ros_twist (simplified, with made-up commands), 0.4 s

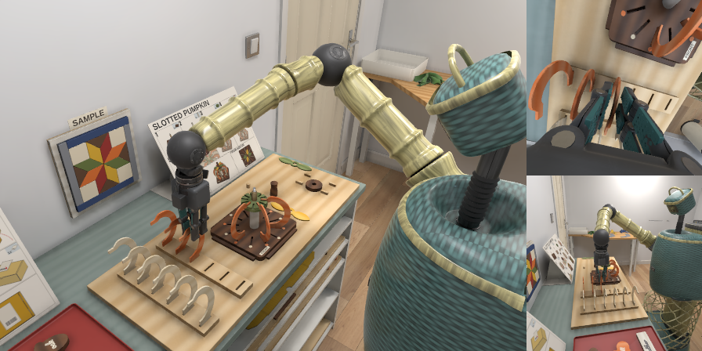R 624 175 129, -1 0 -100, -100 0 1, 18. Camera 38 721 803, 48 -69 -54, -82 -58 2

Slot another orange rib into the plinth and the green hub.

twist: {linear: {x: -0.001, y: -0.002, z: -0.011}, angular: {x: 0.02, y: 0.00, z: 0.00}}
gripper: {position: 0.000}
